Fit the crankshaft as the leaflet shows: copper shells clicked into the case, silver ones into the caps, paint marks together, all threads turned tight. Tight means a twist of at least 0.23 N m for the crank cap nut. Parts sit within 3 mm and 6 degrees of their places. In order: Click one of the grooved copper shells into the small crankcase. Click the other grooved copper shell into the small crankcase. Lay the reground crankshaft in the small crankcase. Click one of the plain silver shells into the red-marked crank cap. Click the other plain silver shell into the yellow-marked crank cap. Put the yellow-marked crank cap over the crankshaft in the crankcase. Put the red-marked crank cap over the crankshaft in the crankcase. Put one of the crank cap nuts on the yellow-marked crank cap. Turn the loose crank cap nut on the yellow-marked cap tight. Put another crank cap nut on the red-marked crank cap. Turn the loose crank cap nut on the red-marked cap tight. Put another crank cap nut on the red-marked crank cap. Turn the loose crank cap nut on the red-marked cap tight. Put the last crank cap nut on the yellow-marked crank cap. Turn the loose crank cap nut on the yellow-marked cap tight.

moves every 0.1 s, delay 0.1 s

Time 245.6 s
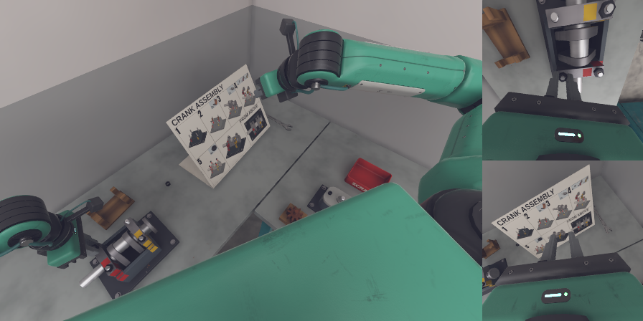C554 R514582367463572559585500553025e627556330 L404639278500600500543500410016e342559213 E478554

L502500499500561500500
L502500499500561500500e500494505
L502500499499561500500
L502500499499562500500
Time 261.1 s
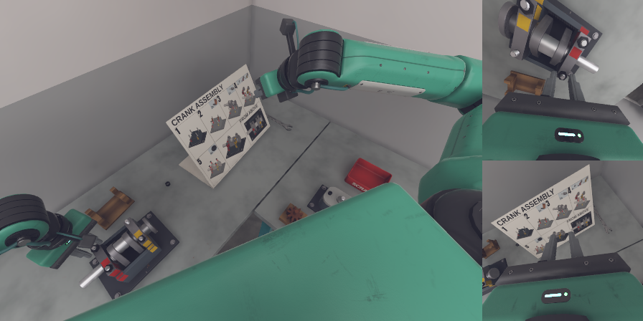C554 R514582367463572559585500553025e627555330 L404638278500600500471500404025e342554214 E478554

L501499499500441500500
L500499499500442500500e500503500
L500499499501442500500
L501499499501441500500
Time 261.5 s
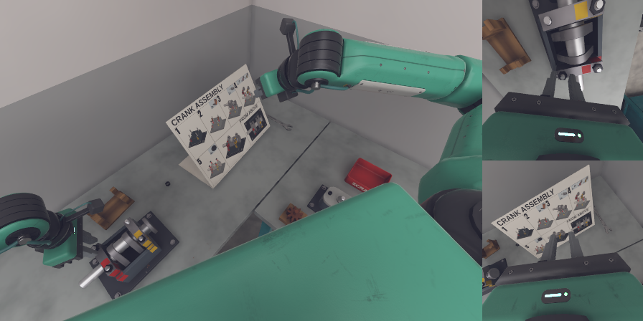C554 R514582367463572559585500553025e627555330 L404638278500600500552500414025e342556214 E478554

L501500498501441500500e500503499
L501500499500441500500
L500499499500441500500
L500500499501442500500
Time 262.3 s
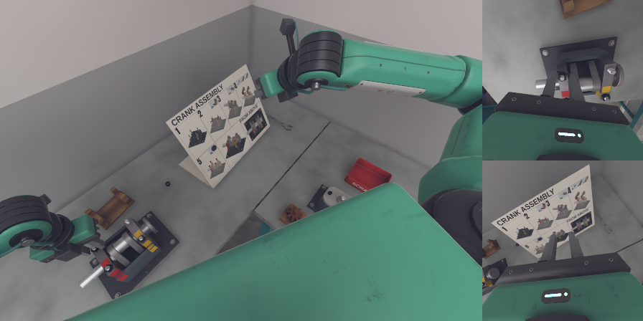C554 R514582367463572559585500553025e627555330 L404640278500600500582500557025e342559213 E478554

L500499499
hold
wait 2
L500499499500500500475
hold
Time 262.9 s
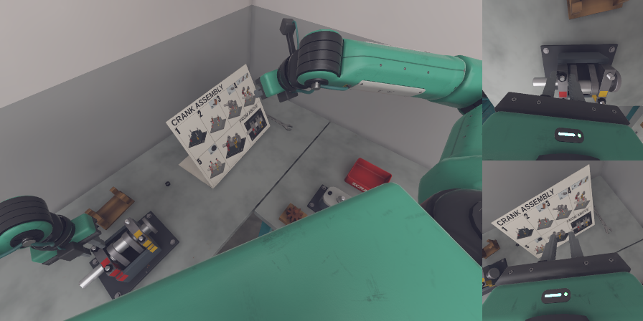C554 R514582367463572559585500553025e627555330 L404640278500600500579500561025e342560213 E478554

hold
hold
L501499500500513500500
L501499500500536500500
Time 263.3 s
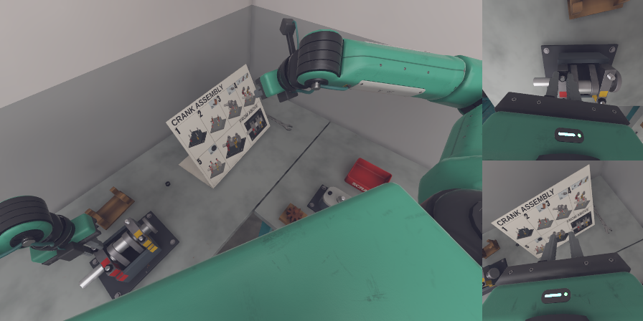C554 R514582367463572559585500553025e627555330 L404640278500600500580500560016e342560213 E478554

L501499500500554500500e500495505
L501499500500561500500
L501499500500561500500
L501499500500561500500
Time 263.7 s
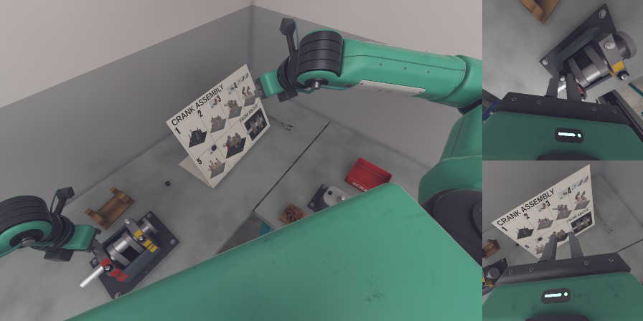C554 R514582367463572559585500553025e627555330 L404640278500600500599500490016e342558213 E478554

L501499500500562500500e500494505
L501499500500561500500
L502499500500561500500
L502499500500562500500e500495505
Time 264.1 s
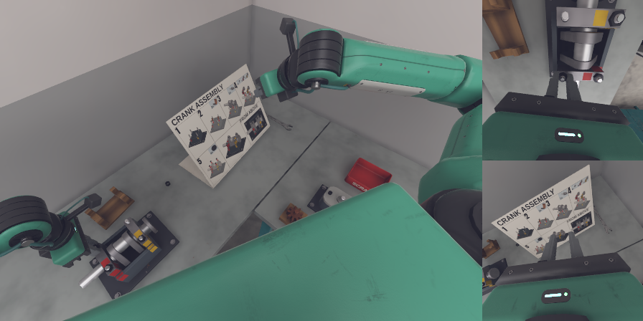C554 R514582367463572559585500553025e627555330 L404640278500600500556500417016e342557214 E478554

L502499500500562500500
L502499500500561500500
L502499499500561500500e501495506
L502499499500562500500
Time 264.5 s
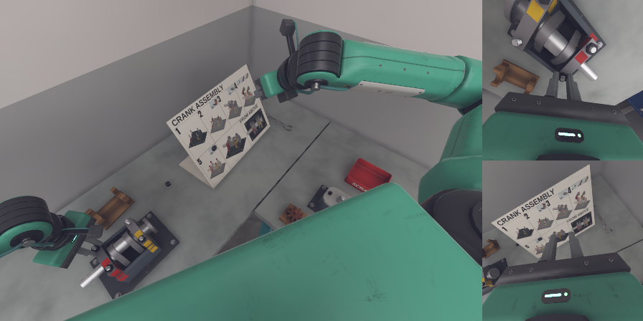C554 R514582367463572559585500553025e627556330 L404640278500600500472500404016e342556215 E478554

L502499499500562500500
L501499499500562500500e500496505
L501499499500561500500
L501499499500561500500e501493505
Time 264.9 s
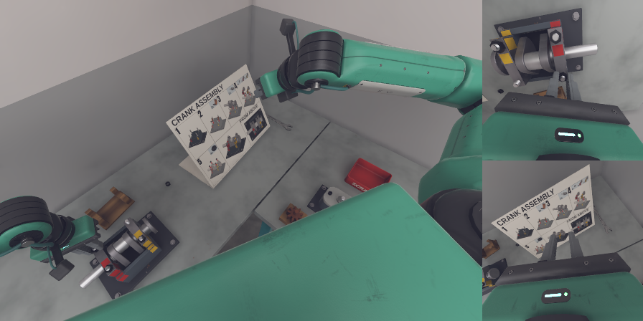C554 R514582367463572559585500553025e627556330 L404640278500600500408500460016e342553216 E478554

L501499499500555501500
L501499499500542501500
L501499499500527500500
L501499499500512500500
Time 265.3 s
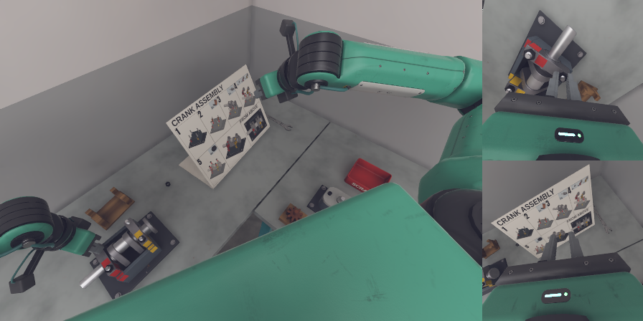C554 R514582367463572559585500553025e627556330 L404641278500600500404500527016e342552217 E478554

L501499499500504500500
hold
hold
L501499499500501500512
hold
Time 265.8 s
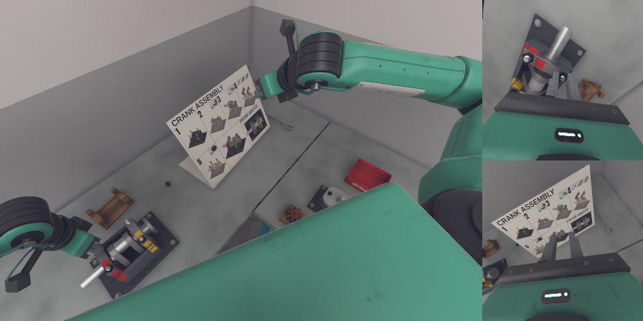C554 R514582367463572559585500553025e627556330 L404641278500600500405500532016e342552217 E478554

L501496499
L500491500500500500500
L502485503500494500500
L504482508500485500500
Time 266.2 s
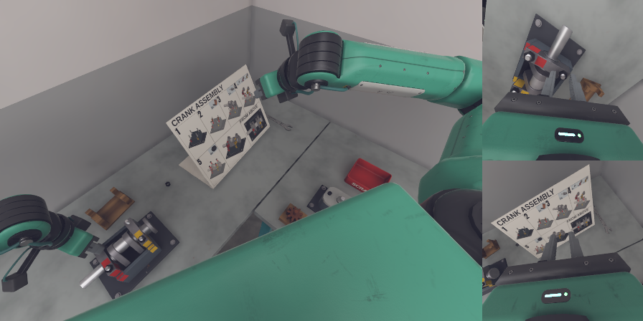C554 R514582367463572559585500553025e627556330 L404638278500600500405500532028e342551217 E478554

L508484517500472500500e502491521
L511487524500461500500
L513491530500454500500
L514495531500451500500
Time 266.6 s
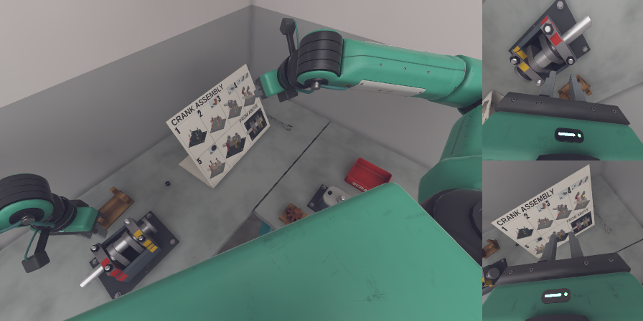C554 R514582367463572559585500553025e627555330 L408632286500600500401500488028e343548224 E478554

L514498532501450500500e509499539
L514499532501449500500
L514500532501449500500
L514503531501449499500
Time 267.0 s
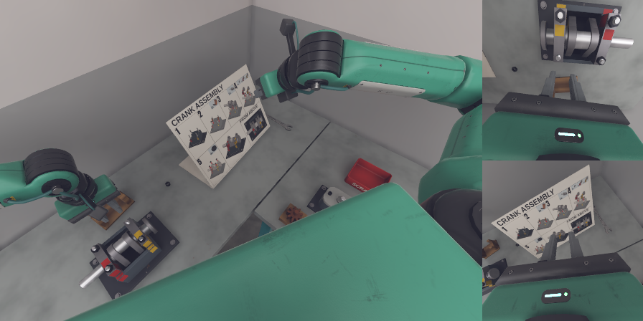C554 R514582367463572559585500553025e627555330 L413631300499600500433499426028e346548239 E478554

L514504532501449500500e513505534
L513505532501450500500e514505532
L514506531501450500500e515507532
L514508530501449500500e515511529
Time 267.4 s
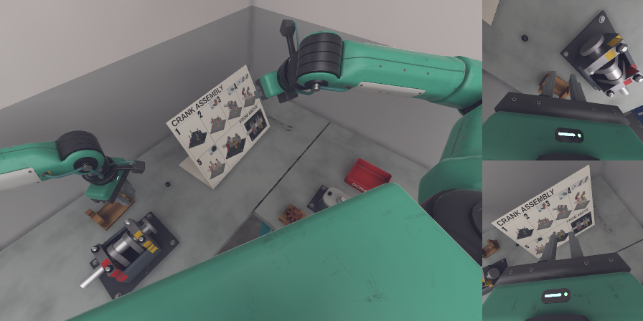C554 R514582367463572559585500553025e627554330 L419633313500600500499500400028e352549253 E478554

L513508531501448500500e516508529
L512513529500449499500
L512513529501449500500
L512516528501449500500
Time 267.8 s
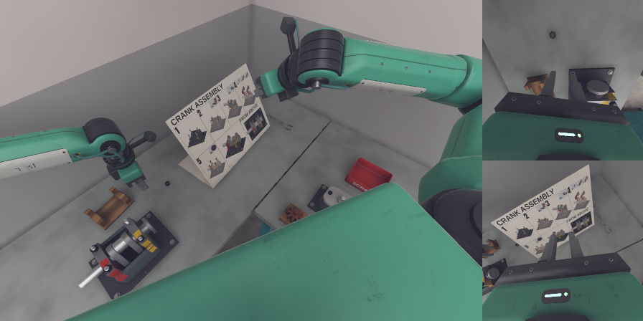C554 R514581366463572559585500553025e627555329 L424637326500600499567499425028e358554264 E478554

L511520525501449500500
L510523523501449500500e518519520
L509526520501449500500e518517519
L507527517501451500500e516518515
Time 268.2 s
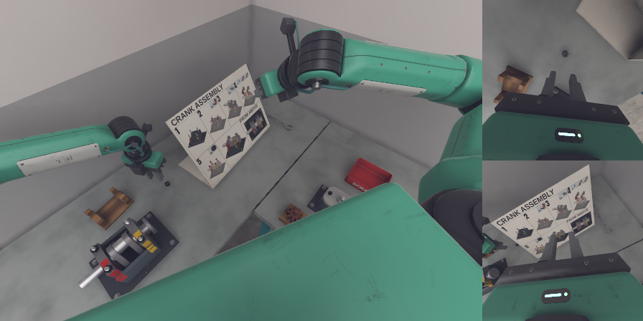C554 R514582366463572559585500553025e627556329 L429647337500600500599500489028e365562273 E478554

L504528511501458500500
L503525507501468500500
L501519502500481500500
L500511500500491500500
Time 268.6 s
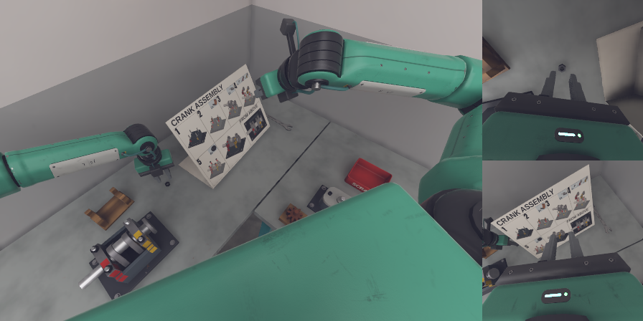C554 R514582366463572559585500553025e627555329 L431658342500600500591500542028e370569278 E478554

L499504499501497500500
hold
hold
L500499498500500500500
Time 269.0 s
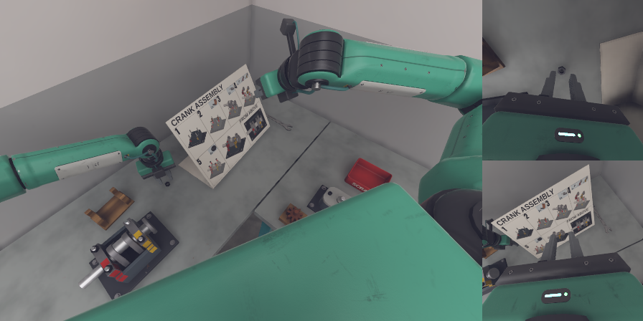C554 R514582366463572559585500553025e627555329 L431660342500600500589500546028e371571278 E478554

hold
L500499499
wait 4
L499499498
hold
hold
L499499499
hold
hold
L499504498
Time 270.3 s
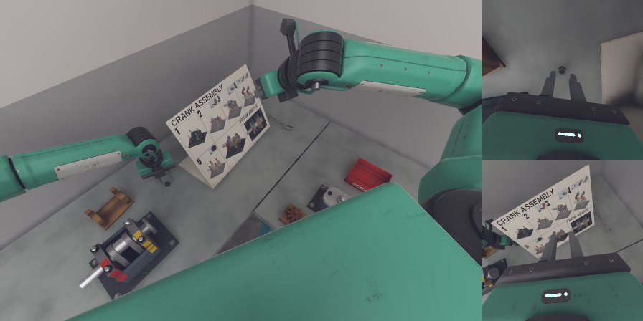C554 R514582366463572559585500553025e627555329 L431660342500600500589500546028e371571278 E478554

L499509498
L498513497
L498513498
L499512498
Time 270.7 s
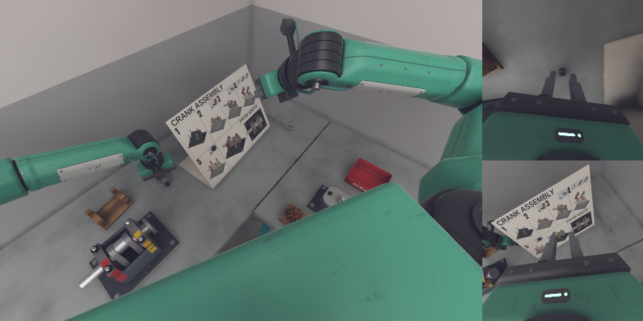C554 R514582366463572559585500553025e627555329 L430663342500600500589500546028e371573278 E478554

L500509498
L500506499
L500504499
hold
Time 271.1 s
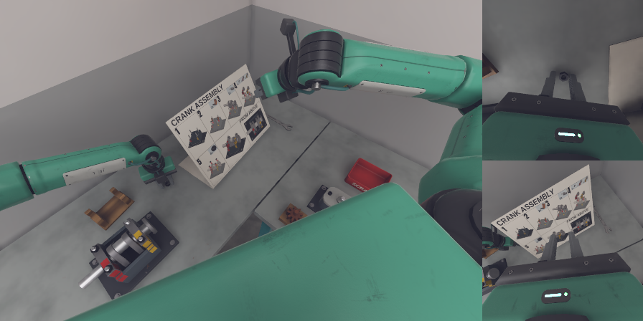C554 R514582366463572559585500553025e627555329 L430667341500600500589500546028e372576278 E478554

hold
hold
L500500499500500500472
L500499499
hold
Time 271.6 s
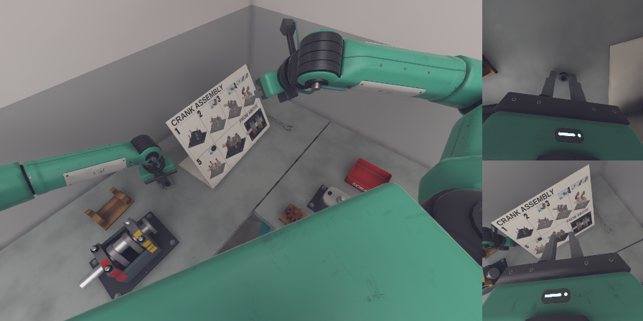C554 R514582366463572559585500553025e627555330 L430667342500600500589500546024e372576278 E478554

hold
hold
L500495498500499500500
L499489496500497500500
L497479489500491500500
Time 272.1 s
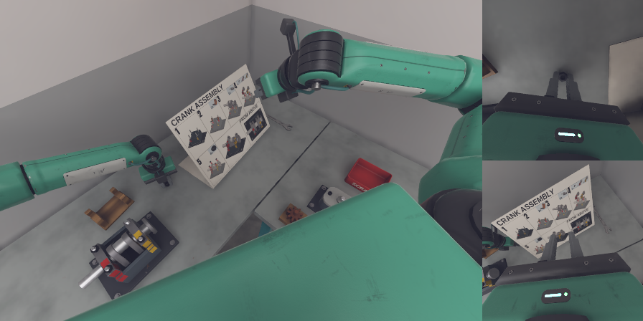C554 R514582366463572559585500553025e627555329 L430667341500600500588500547016e372575278 E478554

L495470479500484500500
L492462466500475500500
L490457457500468500500e472477471
L489454451500463500500
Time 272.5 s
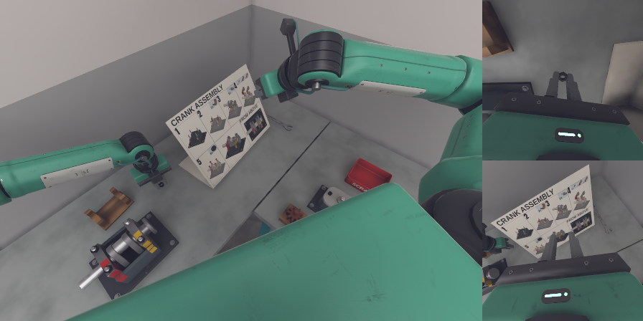C554 R514582366463572559585500553025e627555329 L428656334500600500576500565016e365570272 E478554

L489456449499462500500
L488459447499462499500
L488463447499462499500
L489474450499466500500
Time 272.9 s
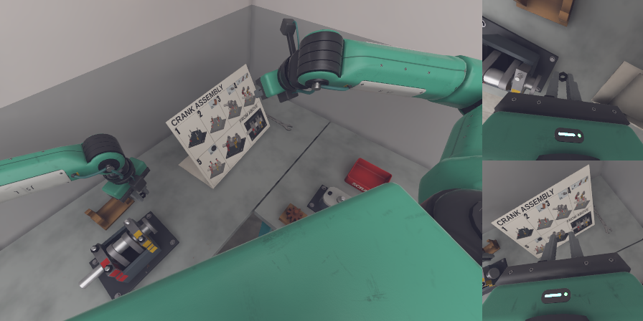C554 R514582366463572559585500553025e627555329 L424638314500600501533499594016e354562256 E478554

L492485458499472500500e487494468
L494495471499481500500e492495479
L497501485499490500500e496498490
L499503494e499502497
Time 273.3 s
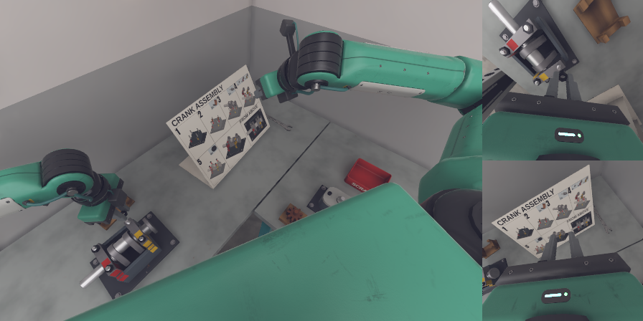C554 R514582367463572559585500553025e627556330 L420631297500600501493499600016e347559242 E478554

hold
hold
hold
hold
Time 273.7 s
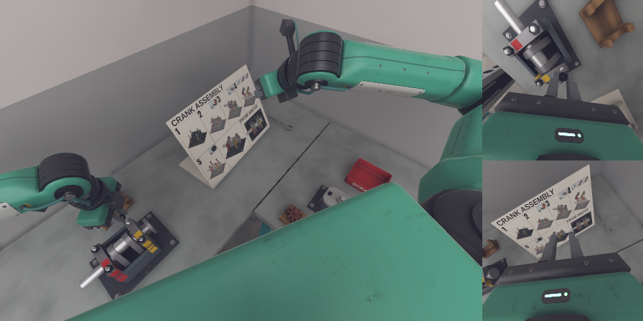C554 R514582367463572559585500553025e627556330 L420632296500600500490500600016e347559241 E478554

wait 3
L500503499
L500507498
L501510498501500500500
L500511499
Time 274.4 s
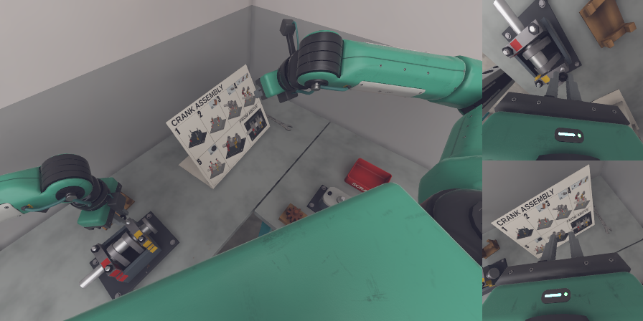C554 R514582367463572559585500553025e627556330 L420633296500600500490500600016e347560241 E478554

L500510499
L500508499
L500506499
L500505499
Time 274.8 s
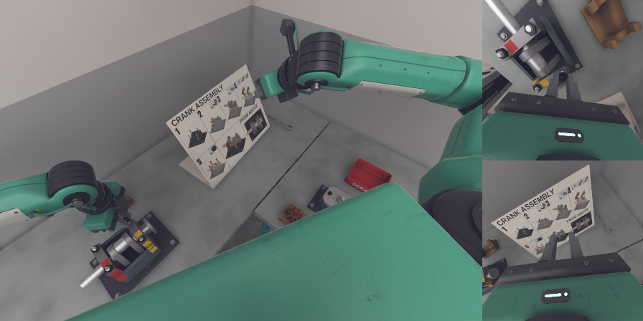C554 R514582367463572559585500553025e627556330 L420637296500600500490500600016e347562241 E478554

L500504499
L500503499
L501502499
hold
hold
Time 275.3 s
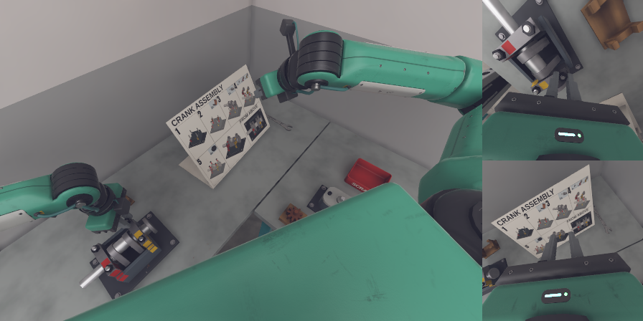C554 R514582367463572559585500553025e627556330 L420639296500600500490500600016e347563241 E478554

L500501499500523500500
L500501499500546500500e500493503
L499501499500557500500
L500501499500559500500
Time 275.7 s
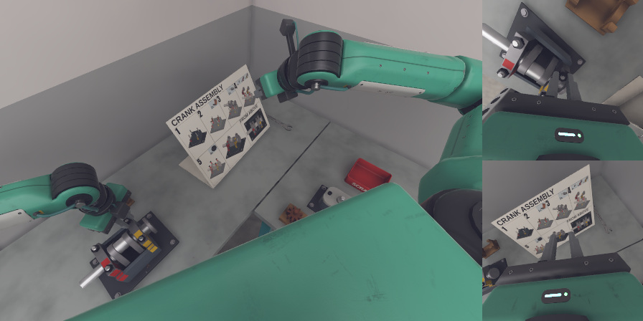C554 R514582367463572559585500553025e627555330 L420639296500600500530500595016e347562242 E478554

L500501500500559500500e501491505
L500501500500559500500
L500501500500559500500
L500501500500559500500e501493504
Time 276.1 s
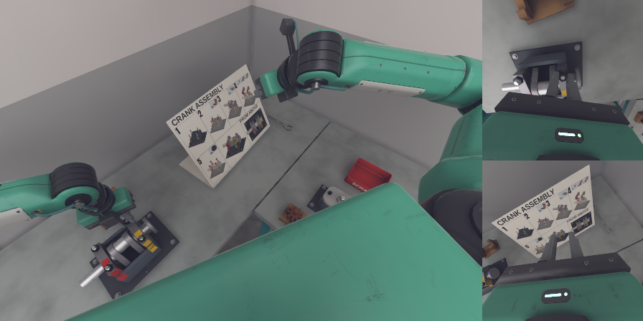C554 R514582367463572559585500553025e627555330 L420639296500600500591500542016e348558243 E478554

L501501500501559500500
L501501501501559500500e502490506
L502501501500559500500
L502501500501559500500
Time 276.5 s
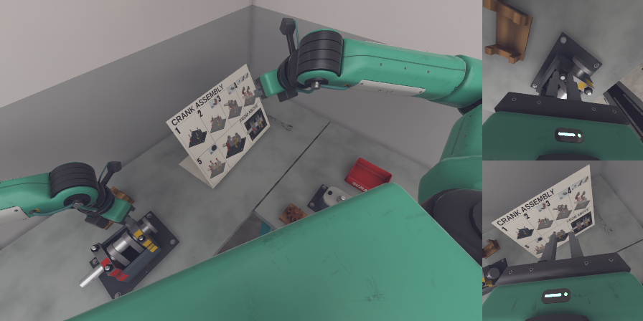C554 R514582367463572559585500553025e627555330 L420639296500600500592500461016e348555244 E478554

L502501500501559500500
L502501500500559500500e502493505
L503501500500559500500
L503501500500559500500e503489508
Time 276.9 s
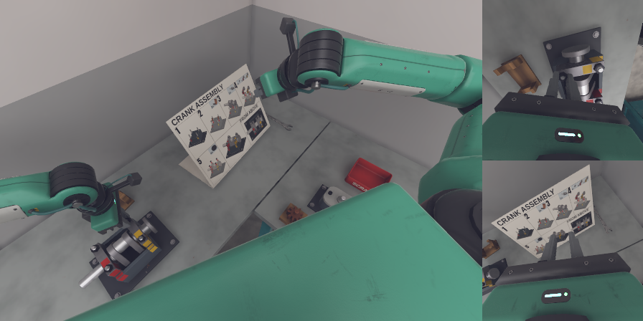C554 R514581367463572559585500553025e627555330 L419639296500600500533500406016e348552245 E478554

L503501499500559500500
L503501499500559500500
L503501499500560500500
L503501498500559500500e503492506
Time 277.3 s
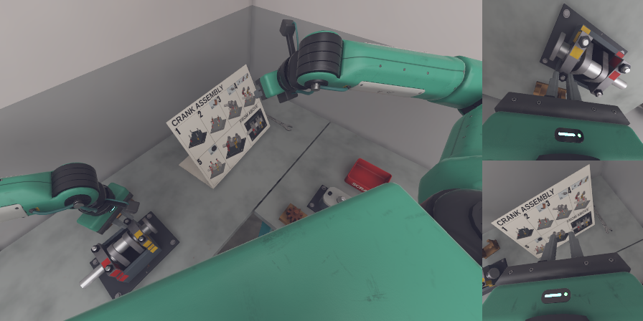C554 R514582367463572559585500553025e627556330 L419639296500600500453500412016e349549247 E478554

L503501498500559500500
L502501498500559500500
L502501498500559500500e504493506
L502501498500559500500
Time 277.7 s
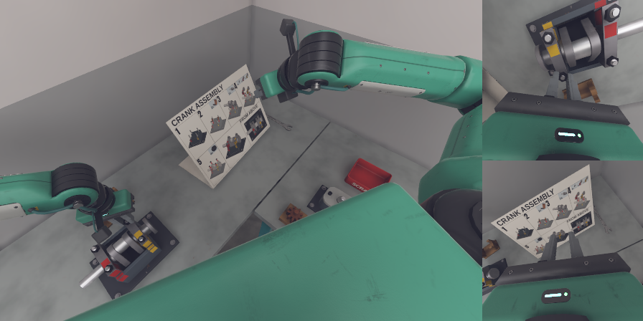C554 R514582366463572559585500553025e627555330 L420639296500600501403500476016e350545248 E478554

L502501498500559501500e503490507
L501501498500556501500
L501501498500536500500
L500501498500514500500
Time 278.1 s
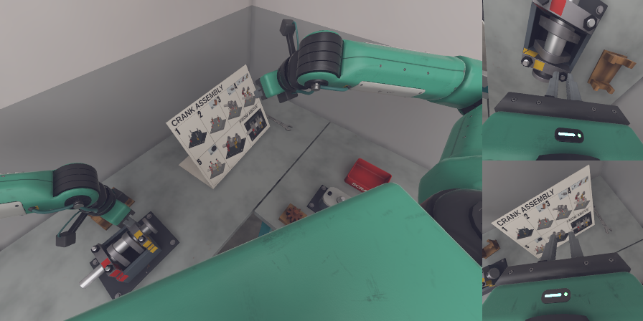C554 R514582367463572559585500553025e627556330 L420640296500600501414500552016e351542250 E478554

hold
hold
L500499499
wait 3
L500500498500500500510
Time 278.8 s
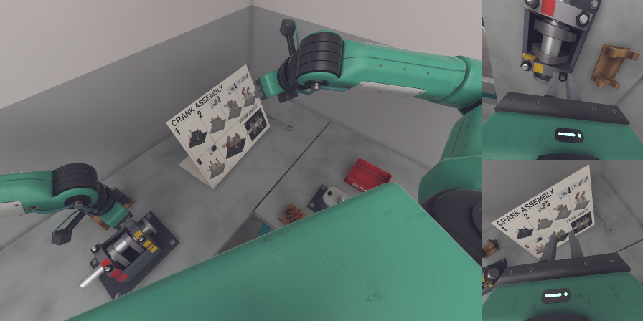C554 R514582367463572559585500553025e627556330 L420640296500600501417500556016e351541250 E478554

L500500498500495500509
L500495498500475500500
L500490498500454500500
L500492498500442500500e498503496
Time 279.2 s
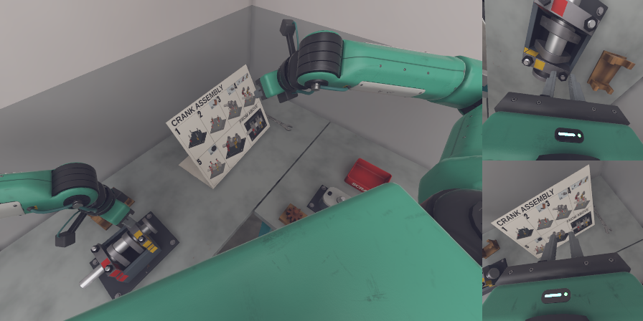C554 R514582367463572559585500553025e627556330 L420638296500600500407500536026e351542249 E478554

L500496499500440500500e498503498
L500499500500439500500e498507498
L500500499500439500500
L500500498500439499500e498510496
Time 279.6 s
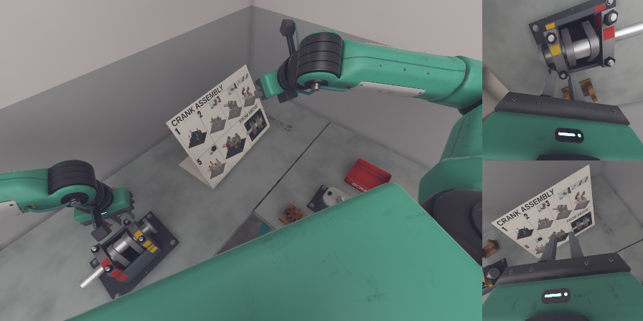C554 R514582367463572559585500553025e627555330 L420637296500600500412500453025e350543248 E478554

L500499499501438499500
L500499499501439500500e499505499
L500500499500439500500
L500499499500439500500
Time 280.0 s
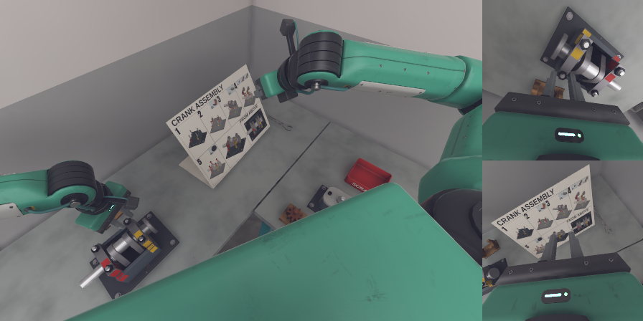C554 R514582367463572559585500553025e627556330 L420637296500600501479501402025e349547246 E478554

L500500499500439499500e498509496
L500499499500439500500
L500499499500439500500e499506499
L501500499501439500500
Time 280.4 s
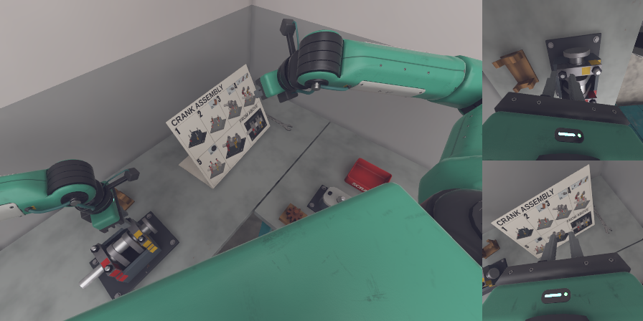C554 R514582367463572559585500553025e627556330 L420637296500600500562500421025e348550245 E478554

L500500499501439500500
L500500498500439500500e498508497
L500499499500439499500
L500499499500439500500e500507499
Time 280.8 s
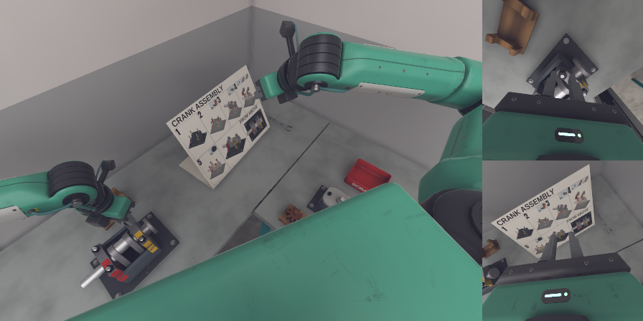C554 R514583367463572559585500553025e627556330 L420637296500600500600500497025e348554244 E478554

L500500499500438500500
L500500499500439500500e500505500
L500500498500439500500
L500503499500439500500
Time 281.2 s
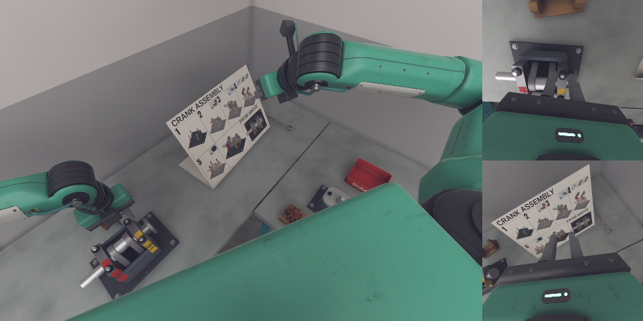C554 R514582367463572559585500553025e627555330 L420637296500600500567500575025e347557242 E478554

L500506499500443500500
L500506499501464500500e500507499
L501502499501485500500
L501499499
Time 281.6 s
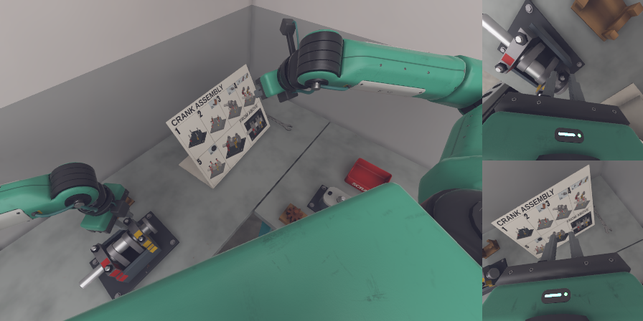C554 R514582367463572559585500553025e627556330 L420639296500600501508499600025e347561241 E478554

hold
L500499499500501500475
hold
hold
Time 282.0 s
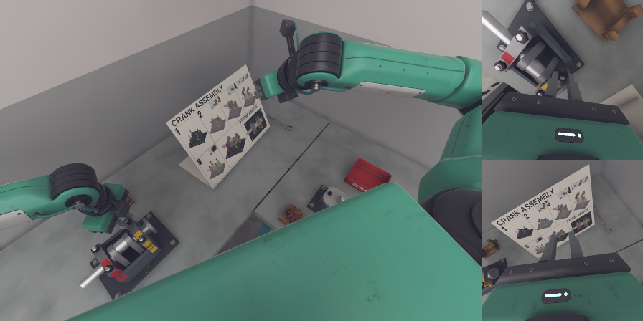C554 R514582367463572559585500553025e627556330 L420639296500600501507499600016e347561241 E478554

L500499499500500500500
L500500499500504500500
L500500499500524500500
L500500499500546500500e501493504
